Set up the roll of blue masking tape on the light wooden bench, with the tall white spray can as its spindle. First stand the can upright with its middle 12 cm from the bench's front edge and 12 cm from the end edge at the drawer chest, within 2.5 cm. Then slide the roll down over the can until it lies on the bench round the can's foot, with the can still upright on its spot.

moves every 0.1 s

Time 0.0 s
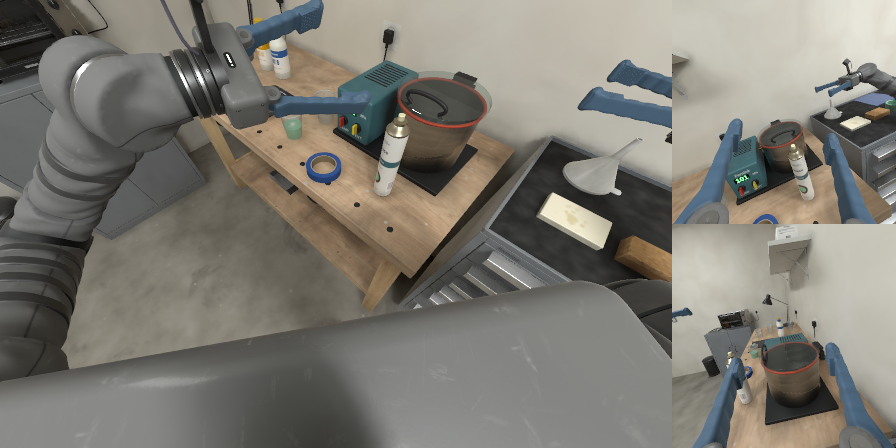C559 R615551353435507576576500565124e637597241 L503535340585507552544543421124e383581293

hold
R496501500499500499500 L499504502499499500500
R491503499498500498496 L496510504497498500500
R479506499496499496500 L492523510494496501500
R466510498493498493496 L486536515490494502500
R453514497490497490500 L482549521487492503500
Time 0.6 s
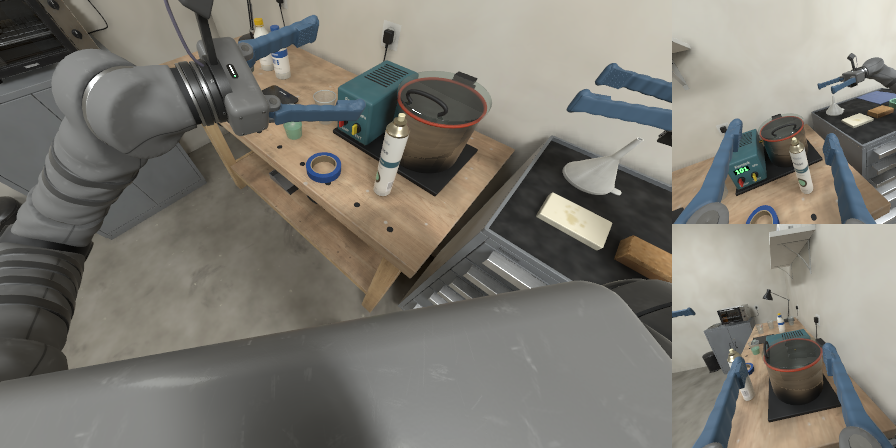C559 R610552353435513575576500566116e637596240 L501541342583511554547539421124e381584290

R444516497488497489496 L478557525484490503500
R440518496487497488500 L477561526483489503500
R439519496487497487496 L477562527483488503500
R438519495487497487500 L477563526483489503500
R438519496487496487496 L477563526482489503500
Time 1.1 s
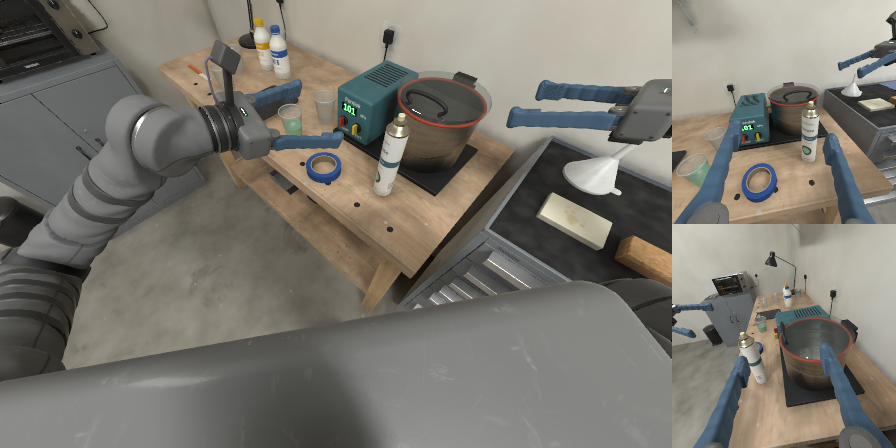C559 R585560352436537568573499569108e643586243 L492566353574527562558522421124e379590283

R439520496487496488500 L477563526482489504500
R440521496487496488497 L477563526483489504500
R441524497488497488500 L479563527484489504500
R442527499489497488500 L481564526485489503500
R446530501490497490500 L486563525486491503500
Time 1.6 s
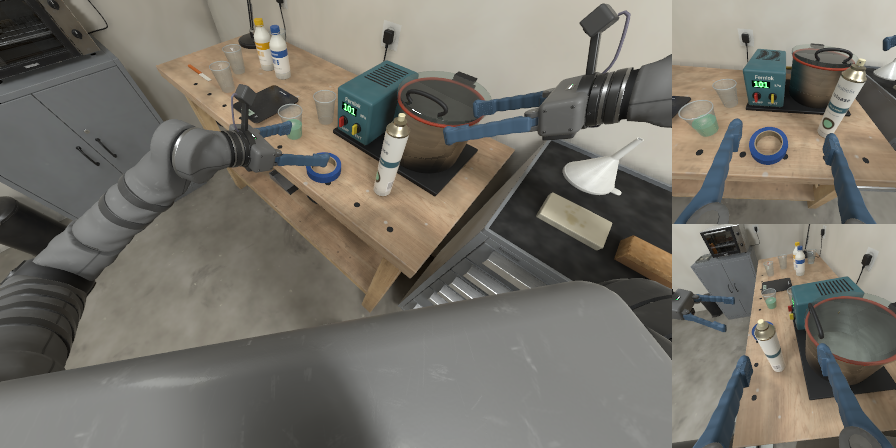C559 R560569351442559556569499572101e649564258 L483592364563546563568507427124e379595279

R453533504492498492500 L491560524488492502500
R465531505494499494500 L497551519492495502500
R478526505 L501537514496496501500
R489516504 L502523508498498501500
hold
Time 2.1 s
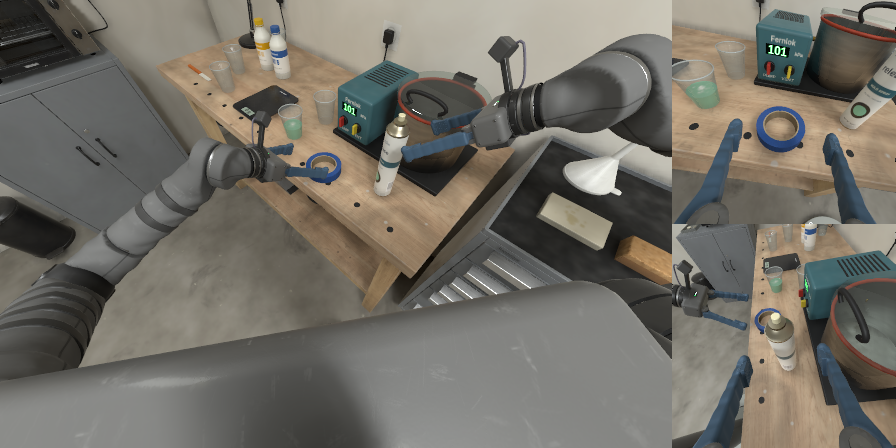C559 R546581352447568550568500573101e648545271 L482612371557554562574500432124e384601279

hold
hold
R500500500
hold
R499501501 L501501501
R496505503 L503505504
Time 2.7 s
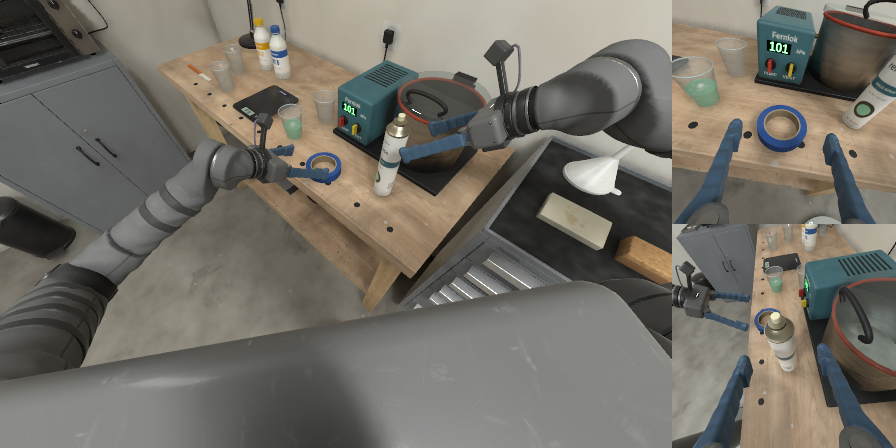C559 R545581353447568550568500573101e648545272 L482613372556555562574500433124e384601279

R491510508 L507513508
R483518516 L514523516
R476524522e485470536 L519531522
R474526523 L521533525
R476524520 L520528523
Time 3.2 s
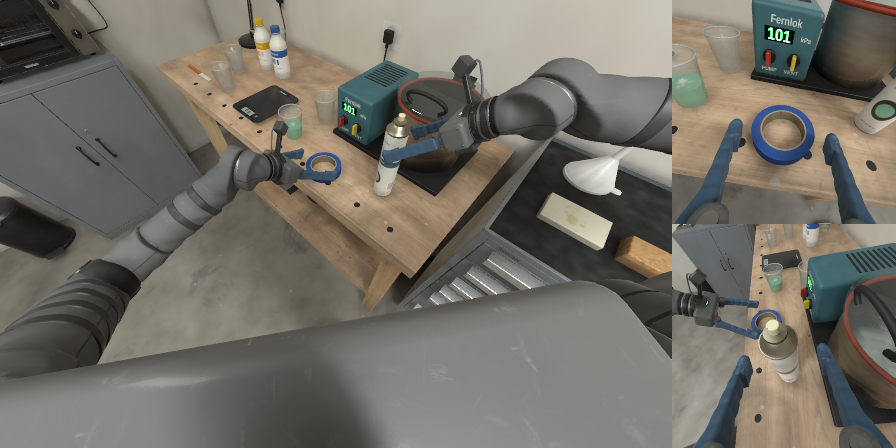C559 R538590360447569550568500573101e644535282 L488623379557555562574500432124e391605282

R481518516 L517521518
R486513512 L513514513
L508508508
hold
hold
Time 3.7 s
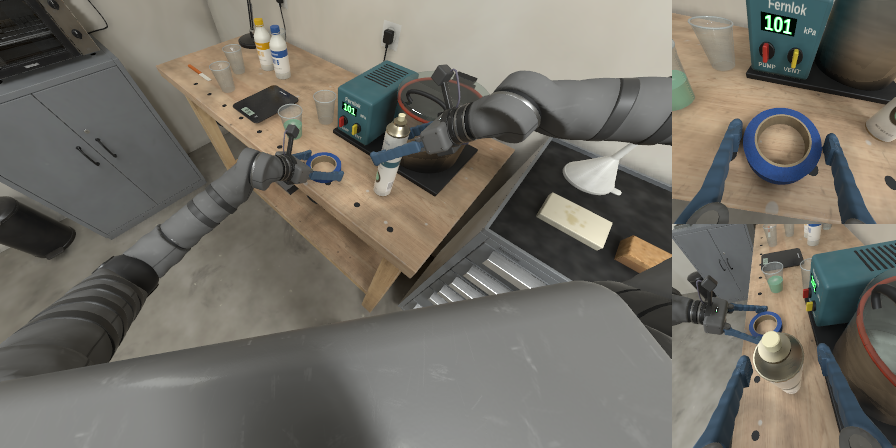C559 R533594364447568550568500573101e639531291 L492628384556555562574500433124e398608285

hold
R500500500500500500460 L499500500500500500460
R500500500500500500460 L500500500500500500460
R500500500500500500460 L500500500500500500460
L500500500
R500500500500500500460
R500500500500500500460 L500500500500500500460
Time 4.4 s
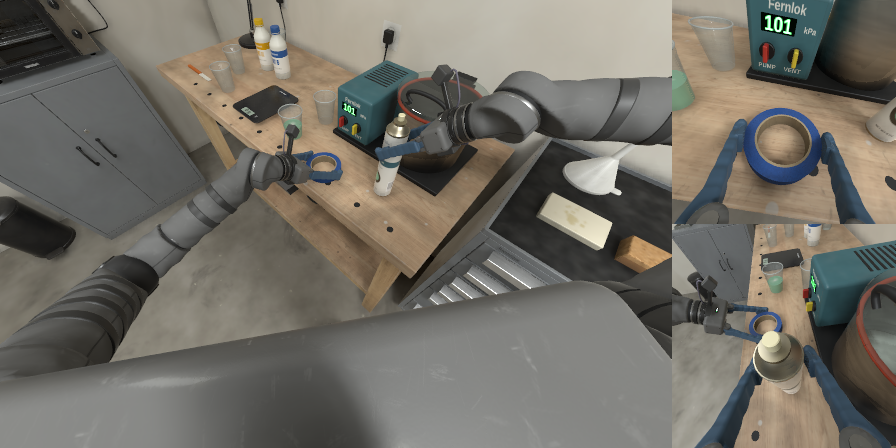C559 R533594364447568550568500573056e639531291 L492628384556555562574500433111e398608285

R500500500500500500460 L500500500500500500490
R500500500500500500490 L500500500500500500490
R500500500500500500490 L500500500500500500490
R500497500500500500490 L500496500
R500491499 L500489500
R503482495500498500500 L501475499
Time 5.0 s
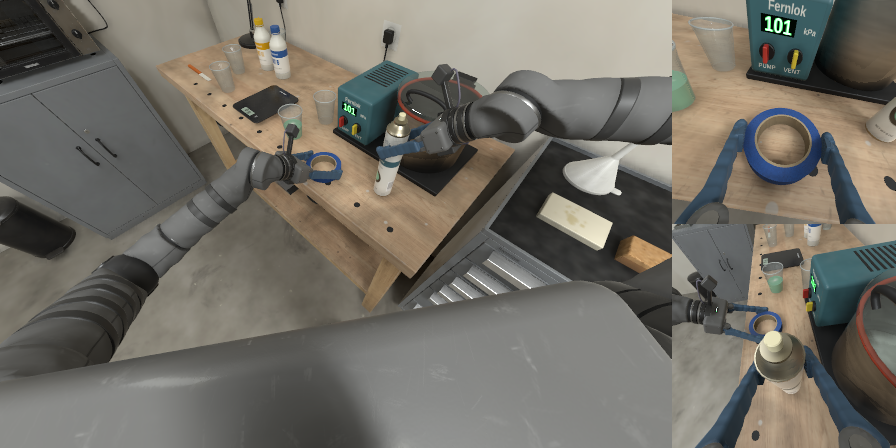C559 R533593364447568550568500573049e639531290 L492627384556555562574500433111e398607285

R507473488500496500500 L503460497500501500500e493481514
R516472475500492500500 L508446494500502500500e493474519
R524480461500489500500 L513438490500504500500
R528492452500486501500 L517435488500504500500
R527502450500485501500 L519436486500505500500
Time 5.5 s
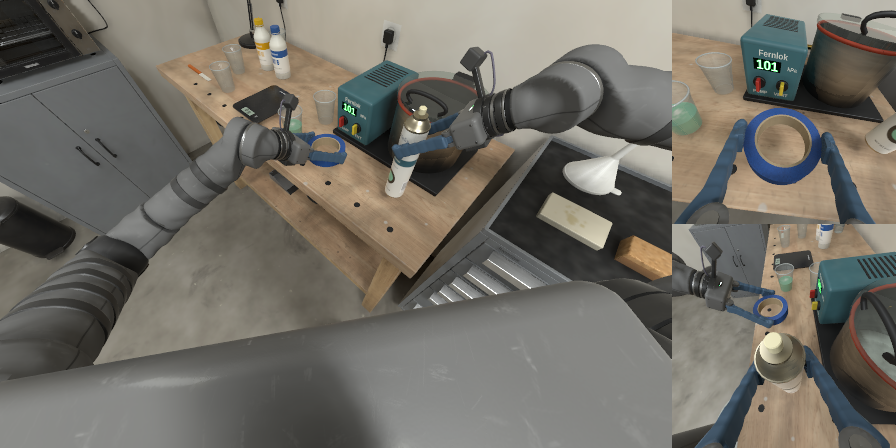C559 R540584353442569544560499580049e646540276 L496606381558554560572500430111e396597293

R521509460500487501500 L517446488
R513513473 L513460491500503500500
R506512486499496500500 L508476494
L503488497
hold
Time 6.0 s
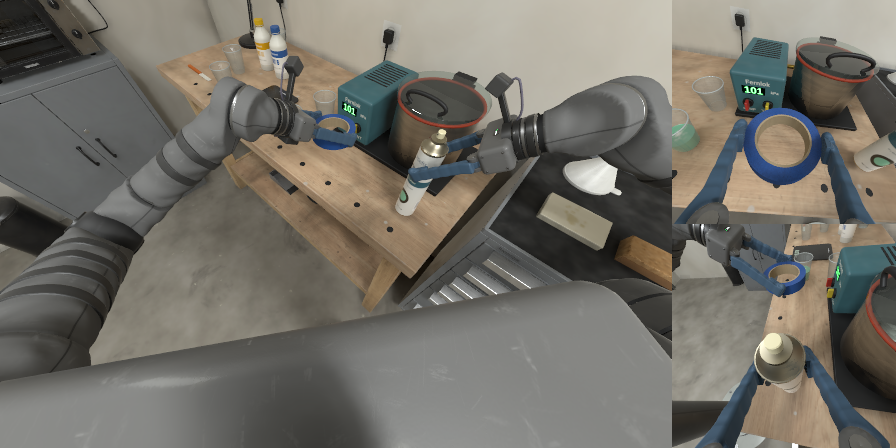C559 R546589342437568537550500587049e649557264 L501590378560555558569500428111e397589299

R501500500
hold
hold
R501503500 L502497499500501500500
R502507500 L504493498
R503510500 L507487495500502500500
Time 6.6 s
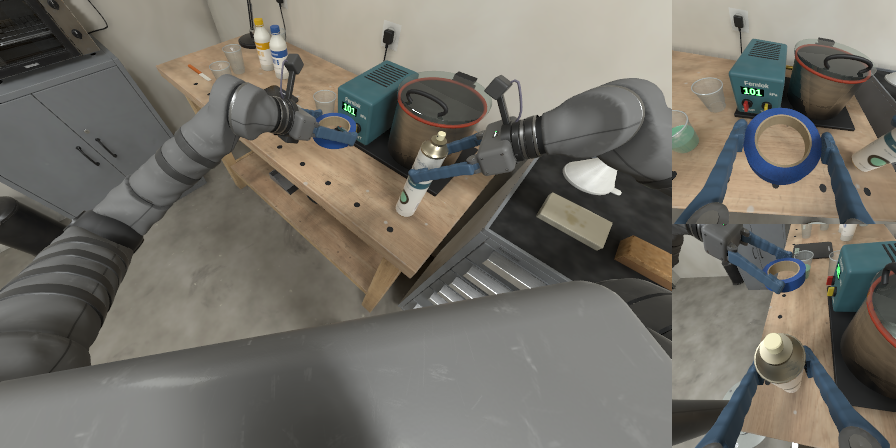C559 R546590342437568536550500587049e649557263 L501589377561555558569500427111e397588300

R503510500 L510482493500502500500
R502509500 L514475489500503500500
R501508500 L518470487500504500500
R500506500 L522466484500505500500
R500503500500500500540 L524466482500506500500
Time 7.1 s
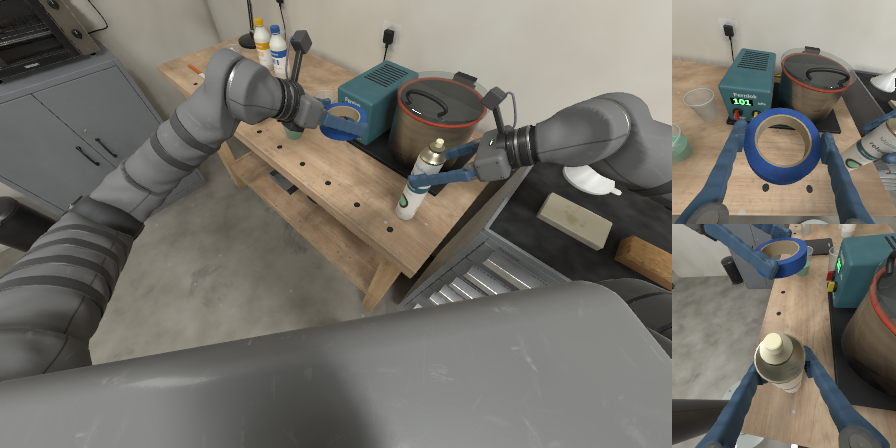C559 R547594342437568537550500587049e649559262 L507579373563555555565500424111e400582304

R500502500500500500540 L526467480500507500500
R500502500500500500540 L528469479500507500500
R500502500500500500540 L530471478500507500500
R500501500500500500540 L532473477500508499500
R500500500500500500521 L533476476500508499500
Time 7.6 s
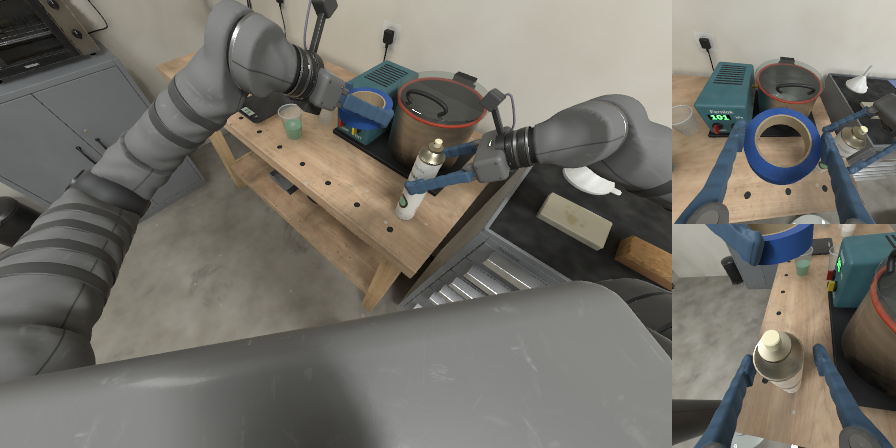C559 R547594342437568537550500586089e649559262 L519566364568555548558500418111e406574311

R501499499 L533479475500508499500
R504496497 L535482474500509500500
R510492494e500510488 L536486473500509500500
R521486489 L537490473500509500500
R531481482 L537493472500509500500
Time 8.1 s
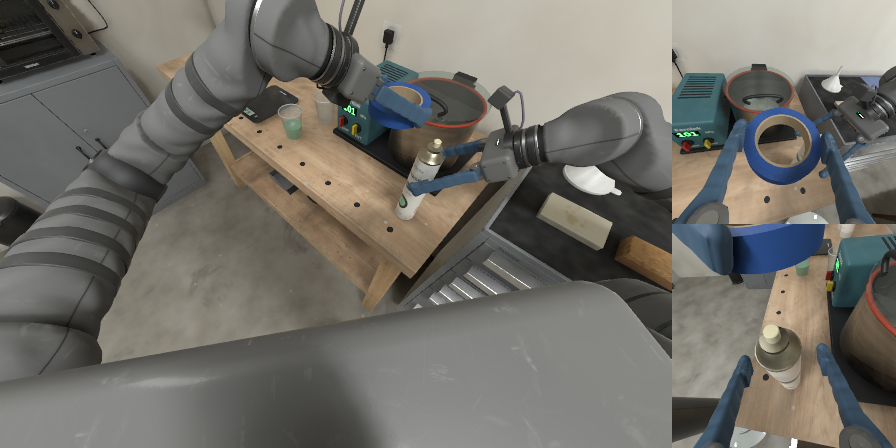C559 R550592340437568537550500586099e650562259 L534559354574554540547500412111e416569315

R541477476 L537498472500509500500
R547477472 L536501473500509500500
R549481472 L531504477500508500500e524505503
R547485473 L525505482500507500500
R537490478 L518505487
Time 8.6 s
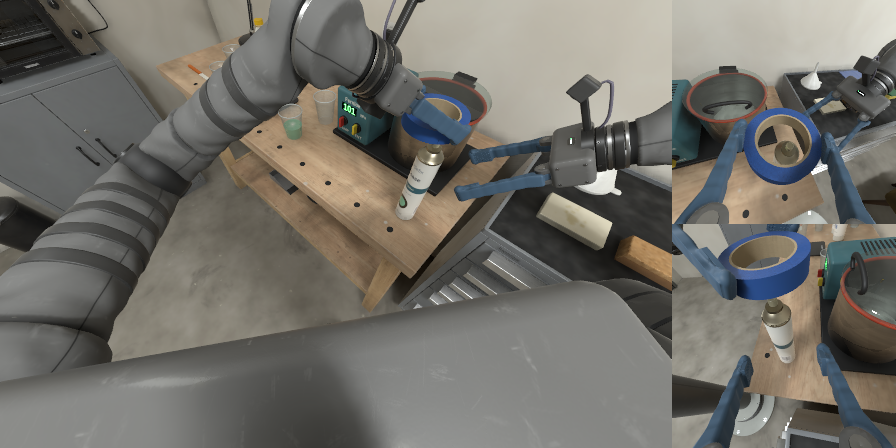C559 R568583330437568537551500586099e646577241 L548559343578555530536500407111e426569318

R526493484 L512504491500503499500
R514497491 L507502494
L503501497500501500500
R502500499500499499500
hold
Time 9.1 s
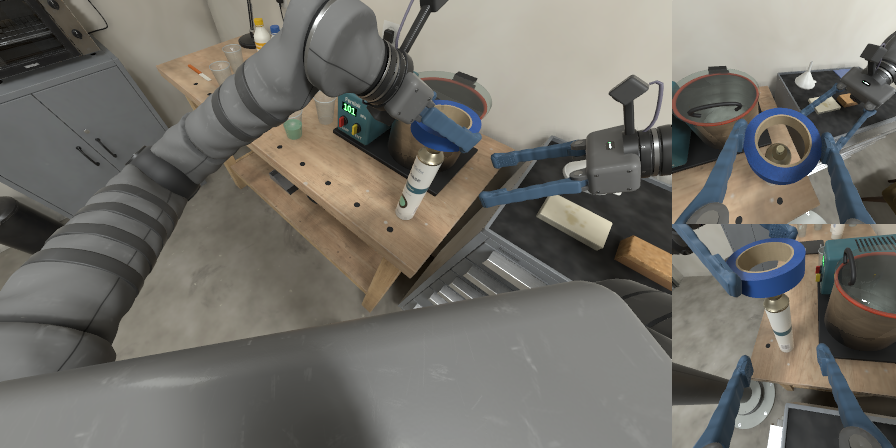C559 R575582326436568537550500587099e645580236 L551560341579554528534500406111e429570318

hold
hold
L501507500
L501515500
L501525500
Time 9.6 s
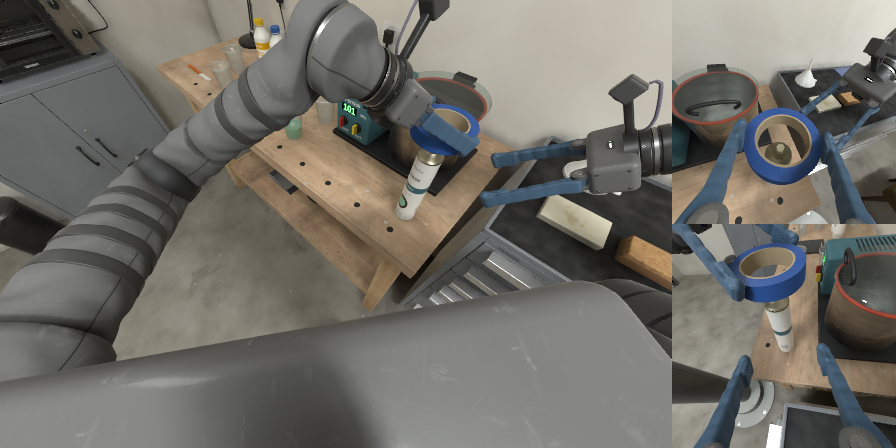C559 R575582326437568536550500587099e645580236 L551563341579555528534500406111e429571317

L500532500
L500538500
L500544500
L500551500
L500557500
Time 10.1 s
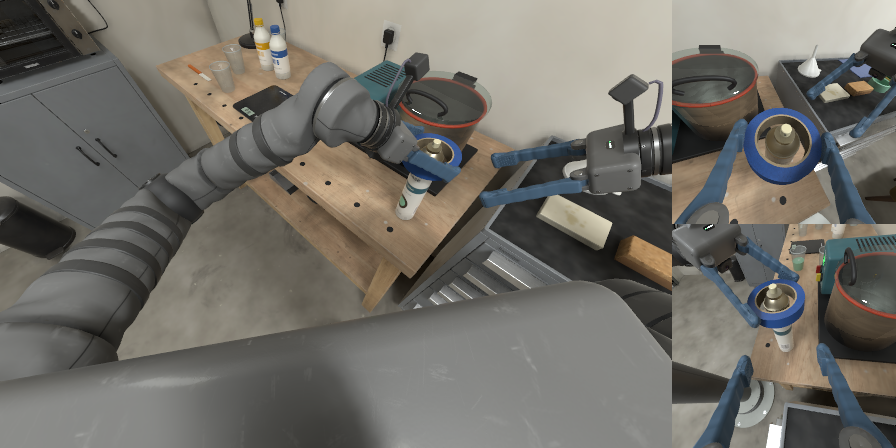C559 R575582326437568536550500587099e645580236 L551581341579554528534500406111e426582313

L499561500
L499563500e494543476
L500564499e495542475
L500564500
L500564500
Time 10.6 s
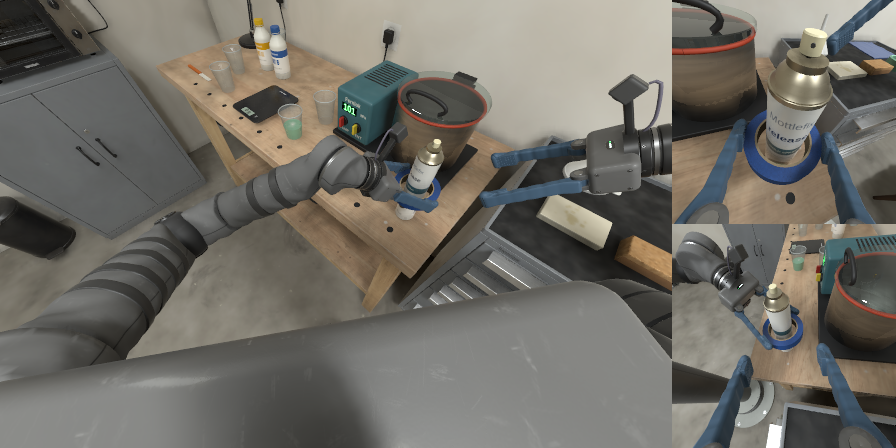C559 R575582326437568536550500587099e645580236 L551607341579554528534500406111e424599304

L500561500
L500552499
L499541499
L499529500
L499520500
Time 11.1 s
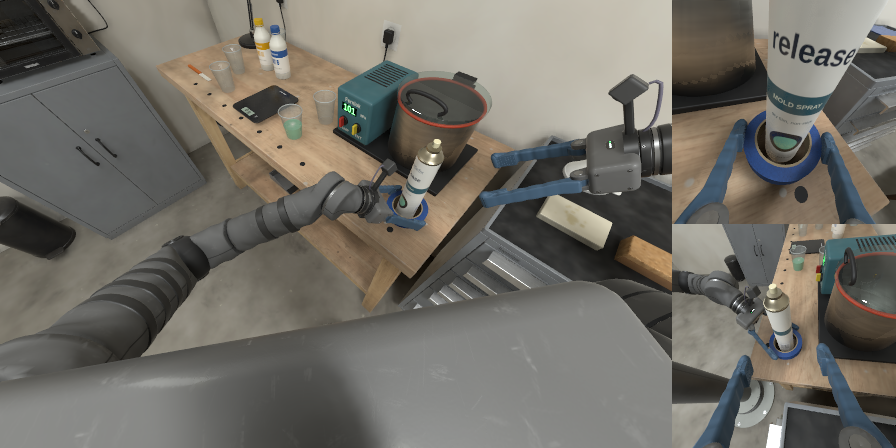C559 R575582326437568536550500587099e645580236 L551626341579554528534500406111e423609296

L500511500
L500505500500500500513
hold
L500501500
hold
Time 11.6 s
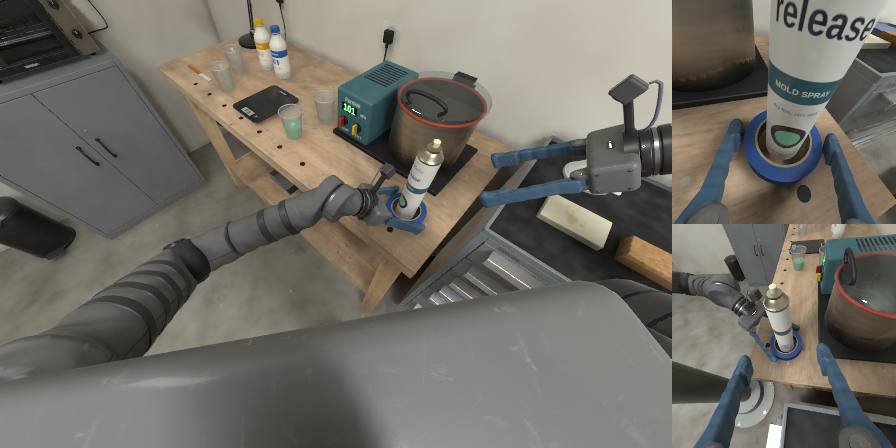C559 R575582326437568536550500587099e645580236 L551628341579554528534500406124e423610295

hold
hold
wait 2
L495496498
L489492496
L477483492
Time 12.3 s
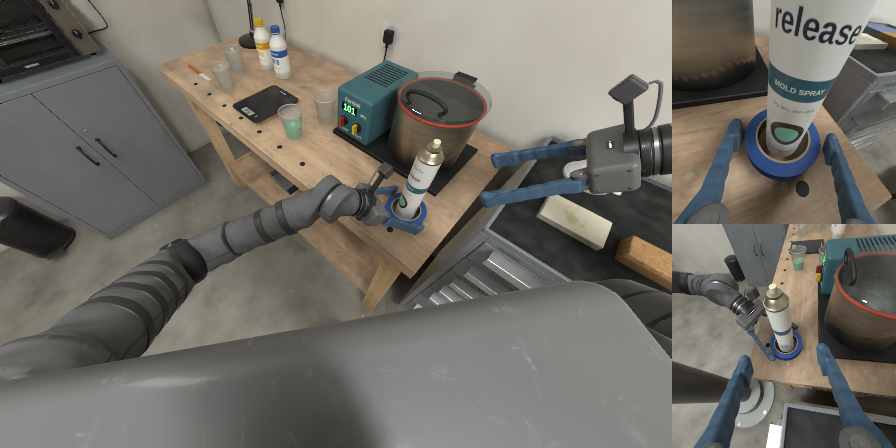C559 R575582326437568536550500587099e645580236 L549627340579554528534500406124e421610294

L467477489
L457470485
L452467483
L452466482
L456468484
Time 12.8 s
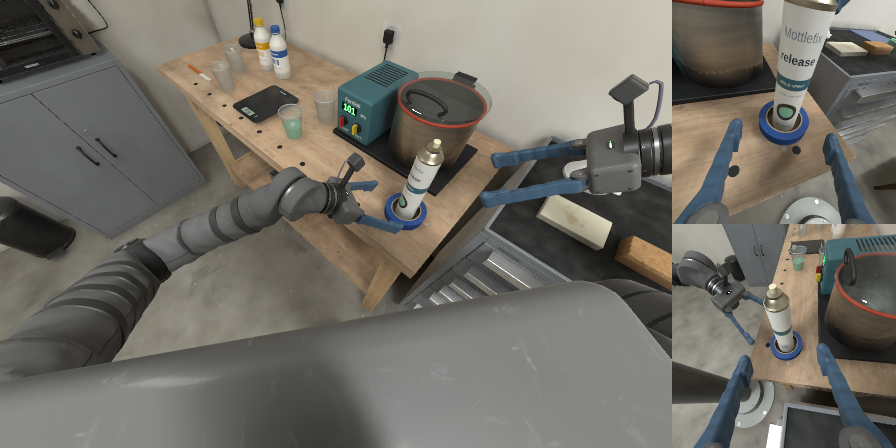C559 R575581326437568536550500587099e645580236 L531614334579554529534500406124e405605292

L465475487
L475482491
hold
L494496498
hold
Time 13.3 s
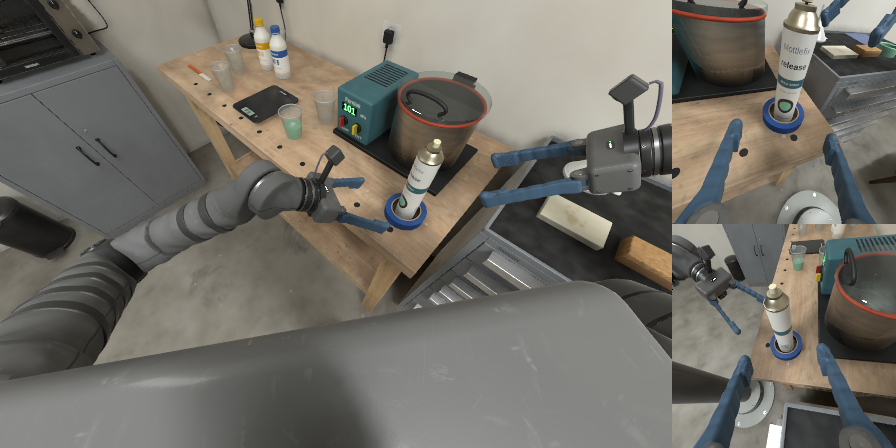C559 R575582326437568536550500587099e645580236 L523608331579554528534500406124e396601290

hold
hold
hold
L500500500
hold
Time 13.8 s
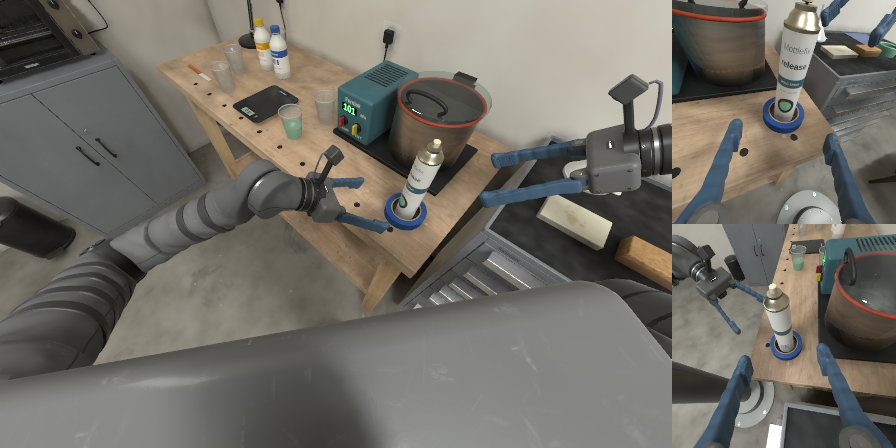C559 R575582326437568536550500587099e645580236 L523608331579554528534500406124e396601290

hold
hold
hold
hold
hold
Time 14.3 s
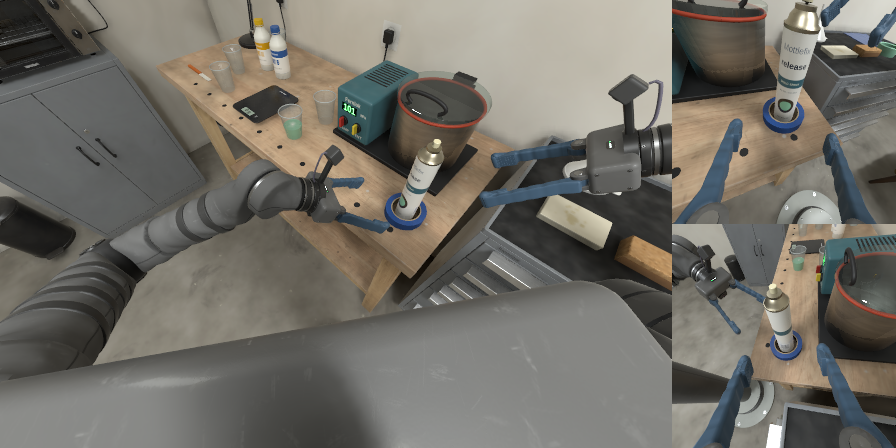C559 R575582326437568536550500587099e645580236 L523608331579554528534500406124e396601290

done
